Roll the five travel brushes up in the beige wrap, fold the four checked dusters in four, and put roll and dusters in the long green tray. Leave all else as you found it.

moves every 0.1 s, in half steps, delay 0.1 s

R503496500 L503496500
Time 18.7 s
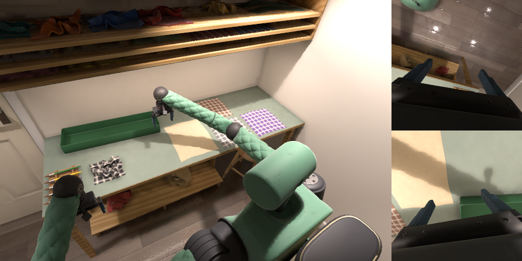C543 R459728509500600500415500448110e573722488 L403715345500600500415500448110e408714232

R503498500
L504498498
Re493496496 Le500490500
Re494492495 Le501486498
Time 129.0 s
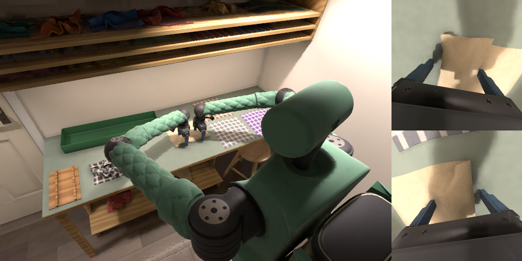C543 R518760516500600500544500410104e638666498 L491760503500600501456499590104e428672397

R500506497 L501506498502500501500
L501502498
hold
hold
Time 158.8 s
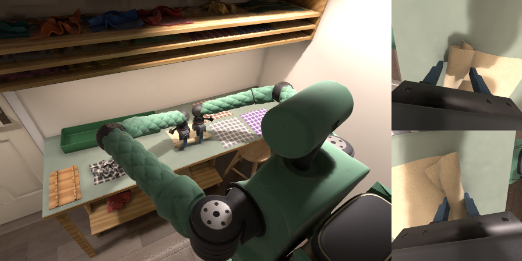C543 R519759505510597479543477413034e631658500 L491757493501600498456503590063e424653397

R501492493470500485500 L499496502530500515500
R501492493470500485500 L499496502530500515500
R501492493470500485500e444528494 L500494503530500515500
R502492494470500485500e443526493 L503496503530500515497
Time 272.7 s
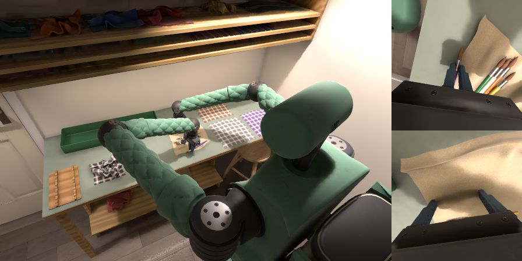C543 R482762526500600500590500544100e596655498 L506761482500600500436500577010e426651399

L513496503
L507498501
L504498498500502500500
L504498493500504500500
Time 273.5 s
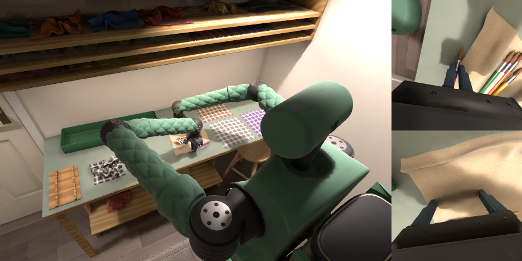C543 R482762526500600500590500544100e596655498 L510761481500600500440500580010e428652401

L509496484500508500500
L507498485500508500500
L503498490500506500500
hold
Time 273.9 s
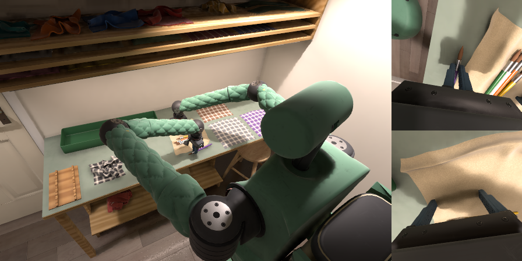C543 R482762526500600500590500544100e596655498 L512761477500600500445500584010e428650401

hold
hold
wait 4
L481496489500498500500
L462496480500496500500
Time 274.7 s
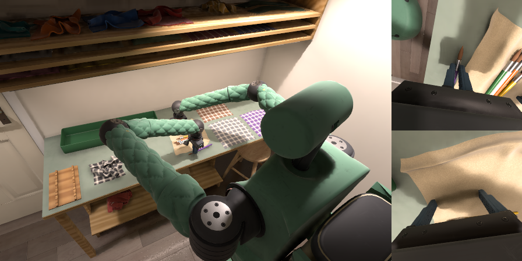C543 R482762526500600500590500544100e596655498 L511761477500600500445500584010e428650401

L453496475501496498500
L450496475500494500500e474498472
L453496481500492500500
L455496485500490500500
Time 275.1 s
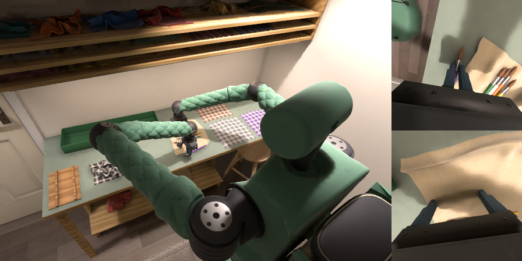C543 R482762526500600500590500544100e596655498 L501761473500600500442500581010e421649394

L461498487500488500500
L467498490500490500500
L481498494500494500500
hold
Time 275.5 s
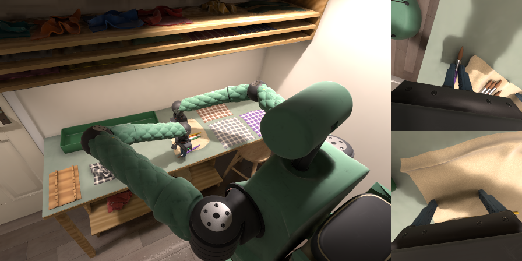C543 R482762526500600500590500544100e596655498 L492761471500600500436500577010e416649388

hold
hold
hold
R504480498 L500484500500502500500
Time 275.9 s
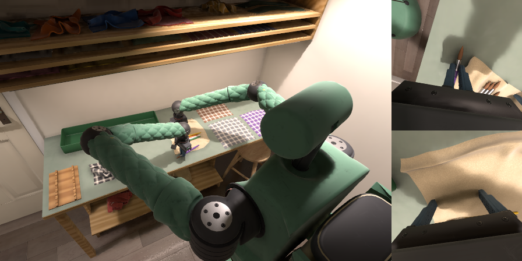C543 R482762526500600500590500544100e596655498 L492761471500600500436500576010e415649387

R510462498500502500496 L499470502
R513458498500508500500 L500472503500504500500
R520468496500516500493 L500482503
R527474499500526500500 L499488507500504500500
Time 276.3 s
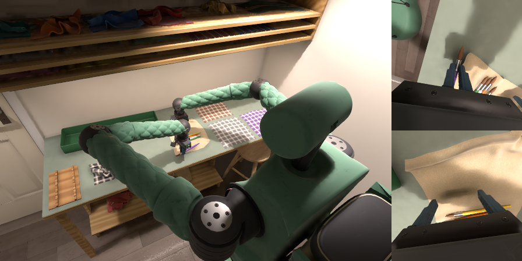C543 R484756525500600500592500540090e599652499 L492756472500600500437500578010e415647387

R536478502500530500494e519496503 L499490510
R544482501500532500500e522496505 L500492513500504500500
R550482500500532500493e529496503 L501492514e510504516
R554484499498532499500e530500505 L501494514500504500500
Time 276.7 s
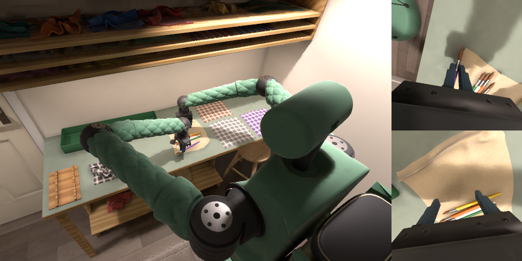C543 R493753526500600500598500518077e607648500 L492755474500600500439501580010e415646388

R555482500500532500494 L498490517502504501500
R559490498500532500500 L500496516
R554488496498532499494 L501494517500504500500
R552490492498532499500 L500496518500504500500
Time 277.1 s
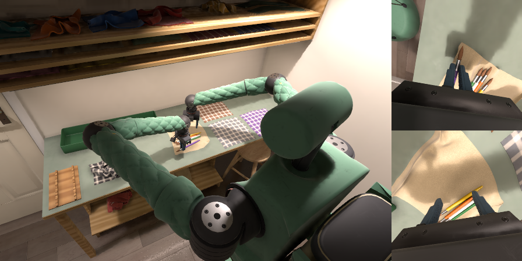C543 R505750526500600500600500493064e619646502 L492754478500600500441500581010e417645390

R548492491501532498494 L500496518500504500500
R540494487501532498500e518500500 L498496517
R534494482500532500497e513500500 L497496519502504501500
R531496476500532500500 L497498519
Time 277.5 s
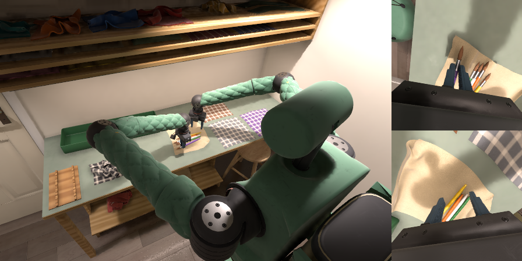C543 R515749524500600500595500469056e629644502 L492754483500600499444500583010e419646393

R531498474500532500496 L499500520500504500500
R530494471500532500500 L498498524e520514520
R530496465498532499497 L498500524501502498500e520514520
R528498464498532499500 L498500524501504498500e520514520
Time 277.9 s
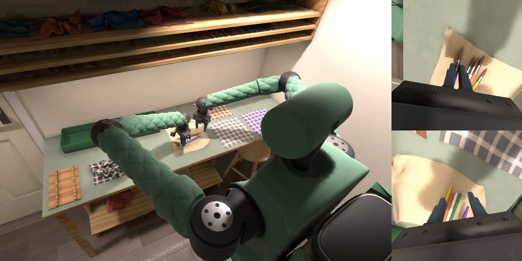C543 R522748518500600500584500446049e636642501 L492754489500600500446500584010e422647395

R530500465500532500496 L496504523500504500500
R528496464500532500500 L496502526502504501500
R527496462500532500497 L498502524
R524496466500532500500 L496500523500504500500
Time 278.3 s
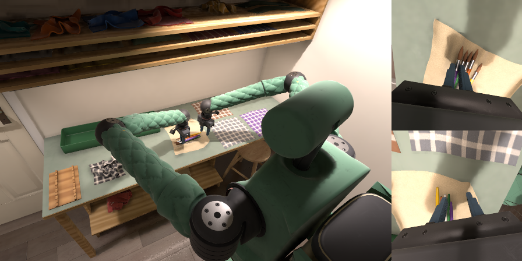C543 R528749510500600500568500427042e643642500 L491755495500600500448500586010e425648398

R522496469498532499496 L496498520
R521496473498532499500 L498500517500504500500
R516498475500530500500e503502500 L498500514
R509498487500518500500e494504500 L499498507
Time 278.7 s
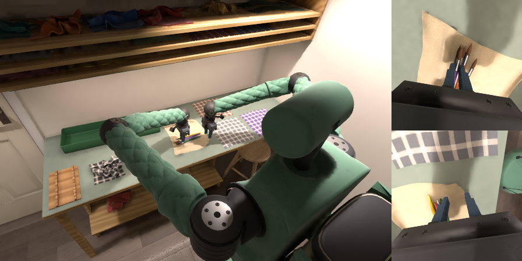C543 R532749505500600499551500414038e648642500 L490756499500600499450501587010e428649401

R502496494
hold
hold
L500500497
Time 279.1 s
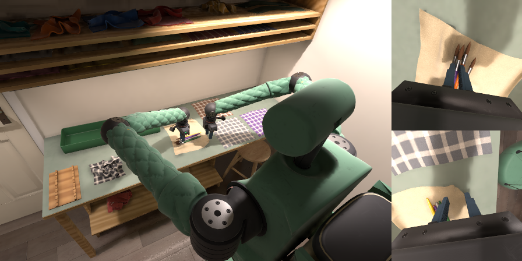C543 R534749503500600499544499410038e649642499 L490756500500600499451500587010e428649402

L500504497
R500496497 L501506496
L501506496
L501506496
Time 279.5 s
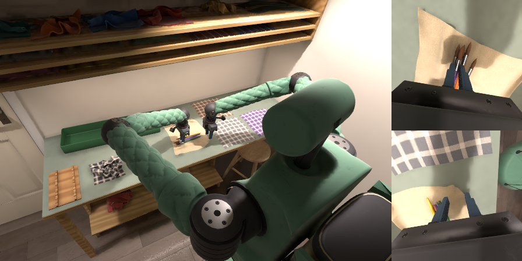C543 R534749503500600499544499410038e649642499 L491758500500600499451500587010e429650402

L501504496
L500502497
hold
hold
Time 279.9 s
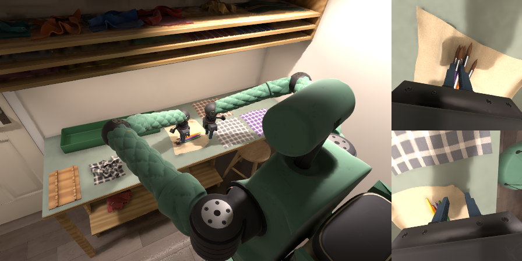C543 R534749503500600499544499410038e649642499 L491760500500600499451500587010e429651402

hold
L500496497500500500508
hold
L500496497501500498515
L500496497501500498507
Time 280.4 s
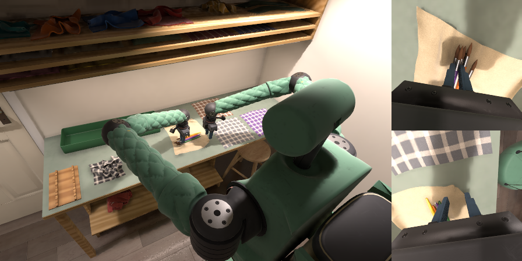C543 R534749503500600499544499410038e649642499 L491759500500600499451501587021e429651402

hold
hold
hold
hold
L500484497
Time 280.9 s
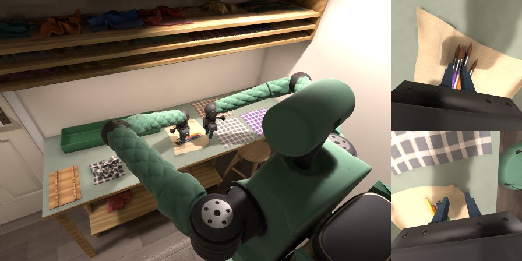C543 R534749503500600499544499410038e649642499 L491759500501600500451501587017e428651401

L498472499502502501500
L497474510502504501500
L496484523500506500500
L496492536500510500500e535514533
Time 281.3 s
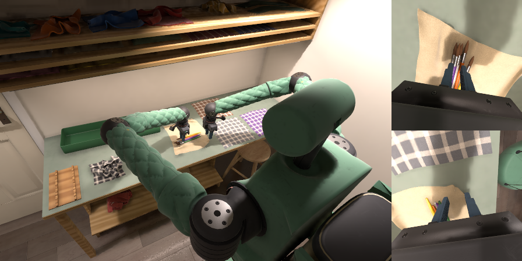C543 R534749503500600499544499410038e649642499 L490755502500600500453500588017e428650401

L495498546500512500500
L495506533500508500500
L495516515500504500500
L499510504
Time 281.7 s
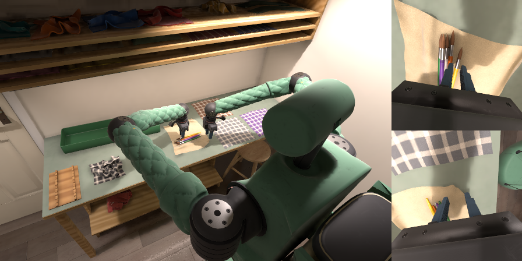C543 R534749504500600499544499410038e649642499 L489757510500600499459501591017e433651406

hold
hold
hold
L493502496
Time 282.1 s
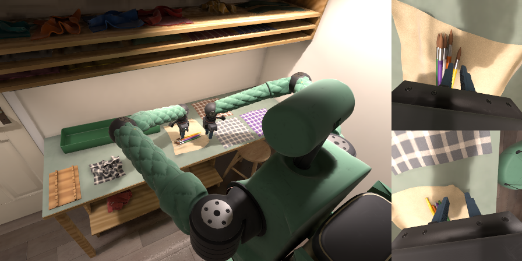C543 R533749503500600499544499410038e649642499 L489758510500600500459500591017e434652406

L487506497
L491510498500498500500
L497510497
L500510497
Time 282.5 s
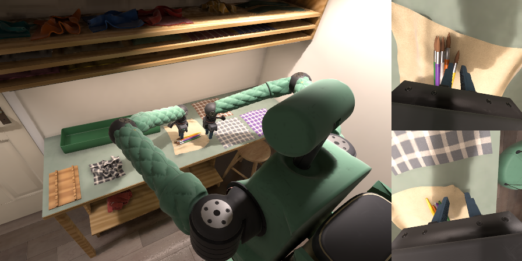C543 R534749503500600499544499410038e649642499 L488760510500600500458500591017e434654406

L500508497
L500504497
hold
hold
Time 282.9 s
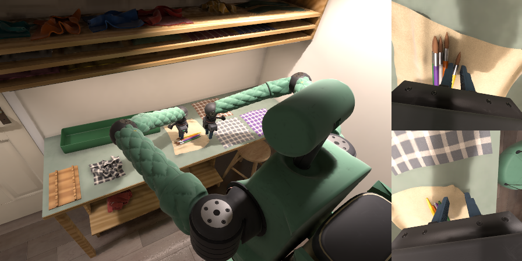C543 R534749503500600499544499410038e650642499 L488762510500600500458500591017e434655406

hold
hold
L500496497500500500493
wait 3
L500498497500500500496
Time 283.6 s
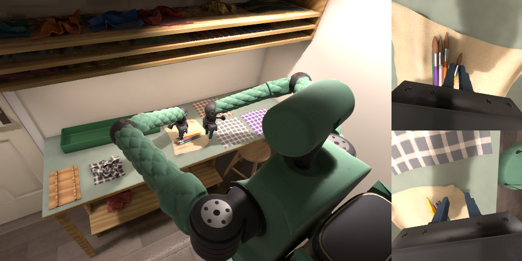C543 R534749503500600499544499410038e649642499 L488762510500600499458501591011e434655406

hold
L500496497502500501497
L500496497502500501497
L498498499500500500497
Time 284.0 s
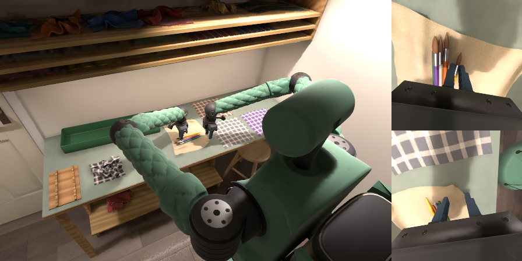C543 R534749503500600499544499410038e649642499 L488762510500600500458500591010e434655406

hold
L500496497
hold
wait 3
L500484497
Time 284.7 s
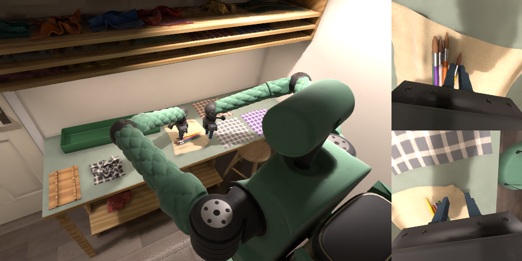C543 R534749503500600499544499410038e649642499 L488762510500600500458500591010e434655406

L500472497e509494508
L500468494500498500500
L501472490500496500500
L498478480501494498500
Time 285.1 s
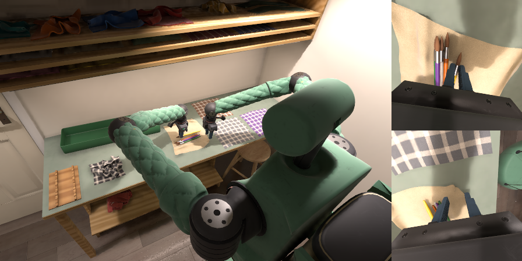C543 R534749503500600499544499410038e649642499 L488757510500600500458500591010e434652406

L495482472501492498500
L495490472500492500500
L497498476
L500504482498496499500
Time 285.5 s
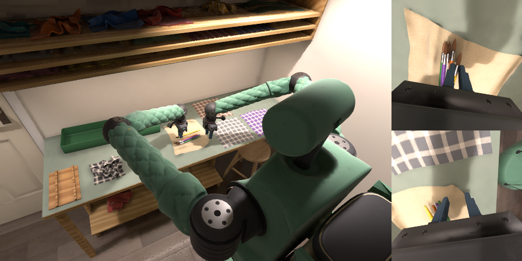C543 R533749503500600499544499410038e649642499 L487754505500600500453500588010e429649402

L499508483
L499508486500496500500
L498506487
L499500492500498500497
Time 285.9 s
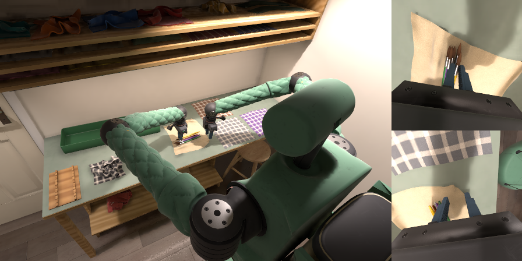C543 R534749504500600499544499410038e649642499 L487756502500600500450501587010e428650401

hold
hold
L500498497502500501497
L500498497502500501497
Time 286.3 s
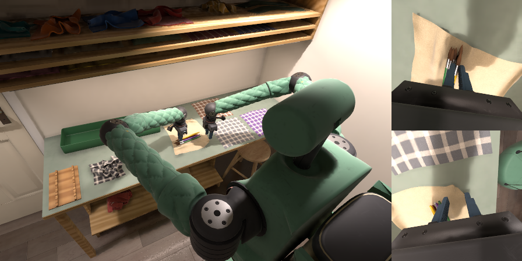C543 R534749503500600499544499410038e649642499 L487757502500600500450500586010e428651401

L500496497500500500497
L500496497500500500497
L500496497500500500497
L500496497500500500497
L500496497500500500497
L500498497500500500497
Le512508510
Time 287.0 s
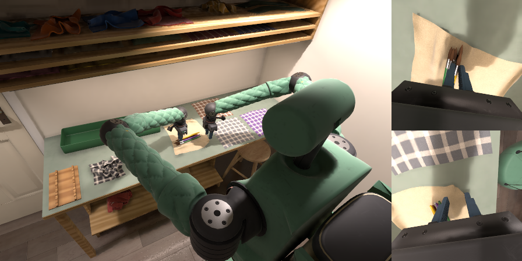C543 R534749503500600499544499410038e649642499 L487757501500600500450500586010e428651401

L501498496
L500496497501500498504
hold
hold
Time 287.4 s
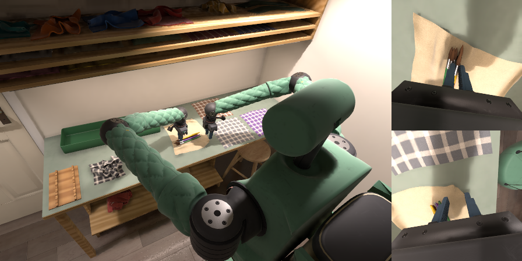C543 R534749503500600499544499410038e649642499 L487757501500600500450500586010e428650401

hold
hold
hold
L503488497500500500506
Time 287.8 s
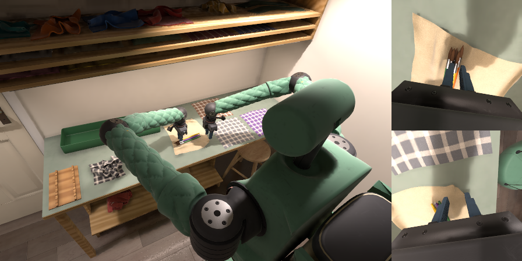C543 R534749503500600499544499410038e649642499 L487757501500600500450500586014e427650401

L506480500500500500517
L515484505
L526492509500500500510
L538498514
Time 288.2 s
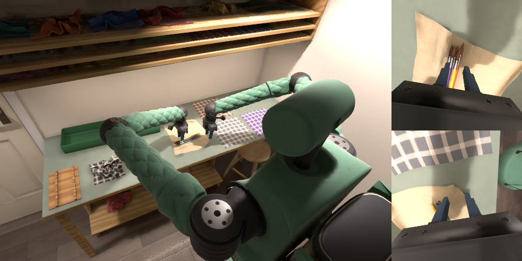C543 R534749503500600499544499410038e649642499 L488755502500600500450500586031e428649401

L547498519502502501511e544514538
L545498518e546512539
L538496514500500500500
L522498505
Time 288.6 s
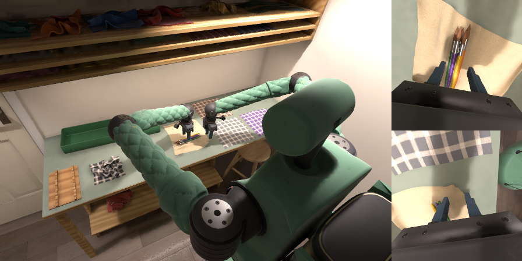C543 R534749504500600499544499410038e649642499 L497755506500600500450500587052e435649407

hold
hold
L500496497
L501496498500500500497
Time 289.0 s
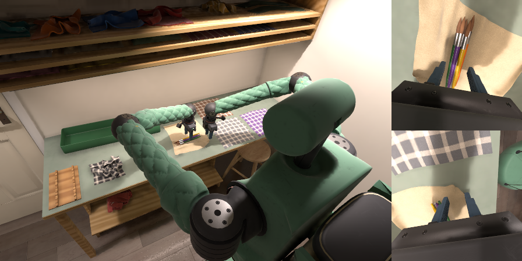C543 R533749503500600499544499410038e649642499 L500755507500600500450500587052e436650408

R508498499 L501504498
R514498499 L500514497500500500497
R518500500 L500520497
R518500500 L500520497
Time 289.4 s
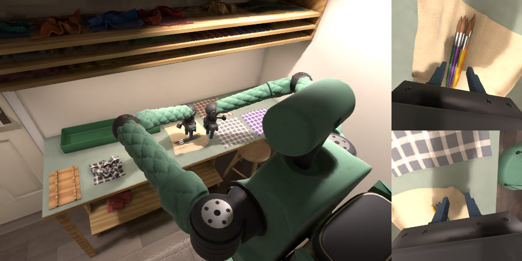C543 R535749504500600499544499410038e651642499 L501757507500600499450501587048e437651409

R516498500 L498518496
R513498500 L498516496
R508498499 L500508497
L500500497500500500497
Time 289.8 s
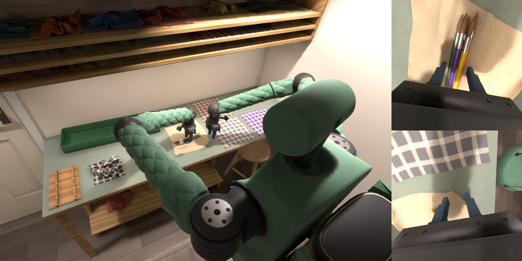C543 R539749504500600499544499410038e654642498 L500761507500600499450501587048e438655409

hold
hold
hold
hold
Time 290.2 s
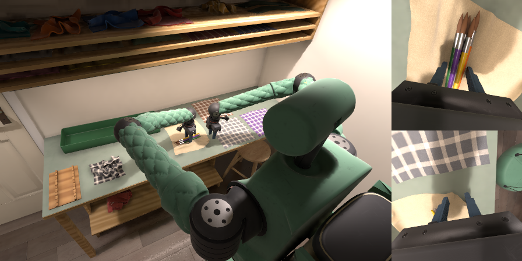C543 R539750504500600499544499410038e655642498 L501762507500600499450501587045e438655409

L498496499502500501497
hold
hold
L500498497501500498497
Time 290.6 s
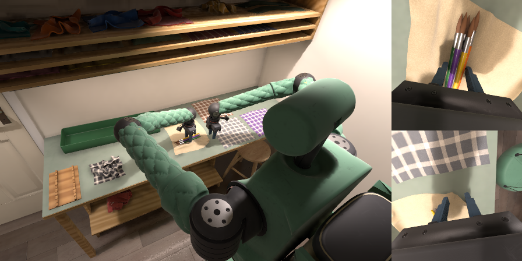C543 R539750504500600499544499410038e655642498 L500762507500600500450500587042e438655409

hold
L500496497500500500500
L500496497500500500497
hold
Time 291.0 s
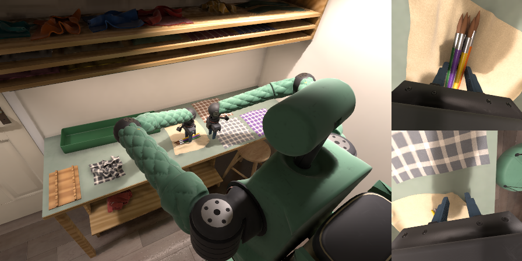C543 R539750504500600499544499410038e655642498 L500762507500600500450500587039e438655409

L500496497500500500497
hold
hold
L501496498500502500500
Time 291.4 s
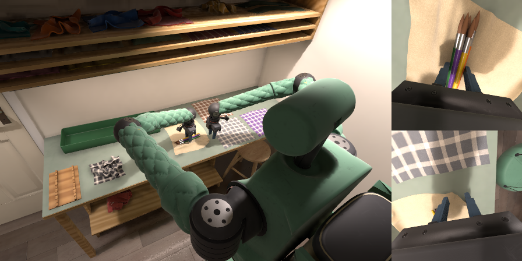C543 R539750504500600499544499410038e655642498 L500762507500600500450500587034e438655409

L506496500500506500500
L507496501500506500500
L507496501500506500500e520508514
L507496501500506500500
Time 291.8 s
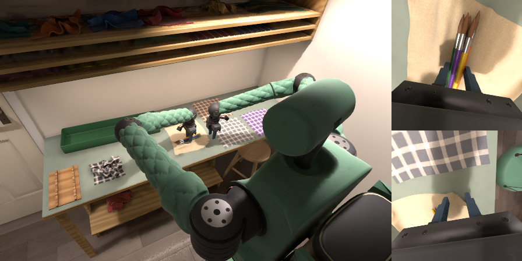C543 R539750504500600499544499410038e655642498 L501762508500600500453500588034e438655409

L507496501500506500500
L507496501500506500500
L507496501500506500500
L507496501502506501500
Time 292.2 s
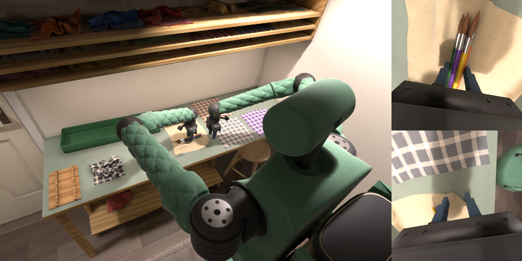C543 R539750504500600499544499410038e655642498 L503762509500600499457501590034e440654411

L506496500502506501500
hold
hold
hold
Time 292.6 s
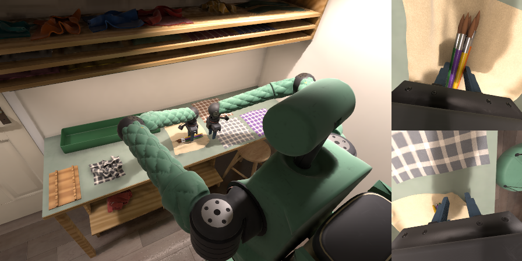C543 R539750504500600499544499410038e655642498 L504762509499600500461500592034e441654411

hold
L500496497500500500506
hold
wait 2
L500496497501500498508
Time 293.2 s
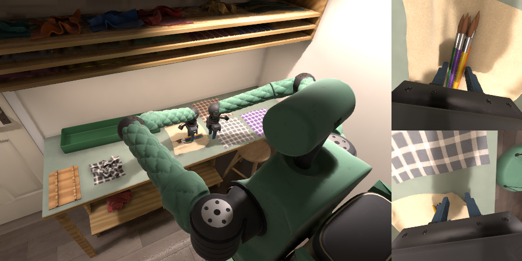C543 R539750504500600499544499410038e655642498 L504762509499600500461500592040e441654411

hold
hold
hold
L500480497
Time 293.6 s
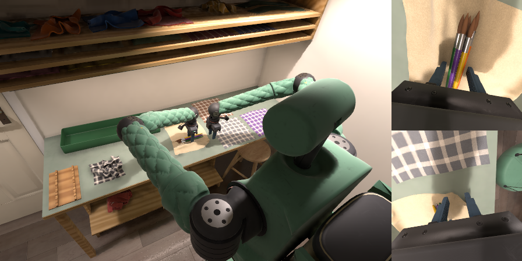C543 R539750504500600499544499410038e655642498 L504762509500600500461500592048e440655411

L498462496
R498496496 L497462492500500500497
R492498493501502498500 L492472482500500500495
R478504486501504498500 L475480455e473488479
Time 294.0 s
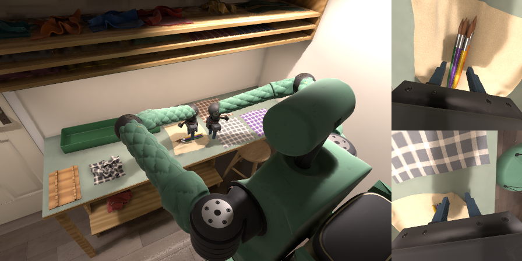C543 R539750504500600499544499410038e655642498 L504756508500600500461500592045e439652410

R464508480500506500500 L461486429500500500497
R457510476500506500500 L460492424
R457510476500506500500e448512508 L468496430
R460514476 L479502442
